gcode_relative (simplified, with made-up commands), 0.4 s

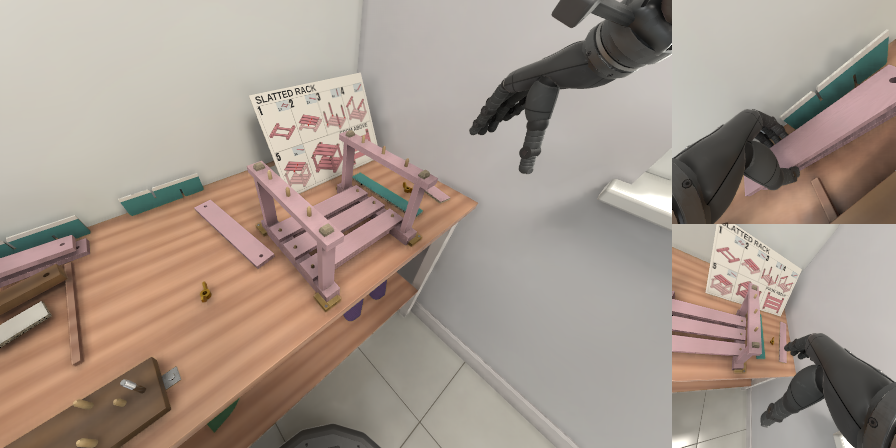R 467 -326 1088, 0 0 -100, 100 0 0, 96, tips 15 -12 123, 21 106 124, 4 106 125, -13 107 122, -28 104 102. L 537 690 817, 3 2 -100, -89 -45 -3, 44, tips 16 -17 124, 20 -76 126, 4 -76 125, -12 -75 122, -28 -72 109. Base. Camera 164 -14 1262, 69 -14 -71, -17 -99 3

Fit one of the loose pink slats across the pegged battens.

T2 G91 G1 X0.0 Y-28.8 Z42.7 A0.0 B0.0 C0.0 S29.5
